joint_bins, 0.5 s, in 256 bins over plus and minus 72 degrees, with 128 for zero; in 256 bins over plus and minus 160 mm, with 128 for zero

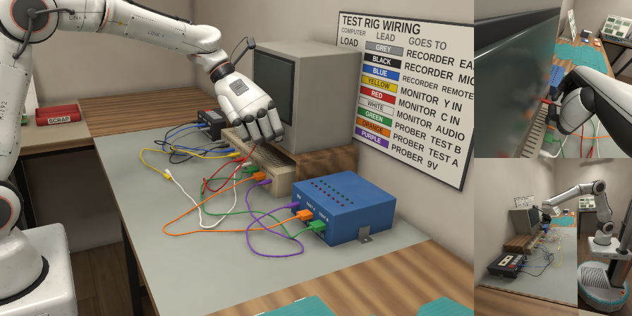R joints -18 16 93 -69 81 110, 700 34 146, 42 1 -91, -1 -100 -2, 0, tips 24 51 154, 26 82 156, 9 62 100, -14 59 91, -30 55 82. Torso joints 404. Base. Camera 213 -801 519, 39 83 -40, 91 -42 0

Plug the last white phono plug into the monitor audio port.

128 128 128 128 128 128 6 127 128 128 128 128 128 128 128 131 128 127 130 128 129 128 128 128 128 128
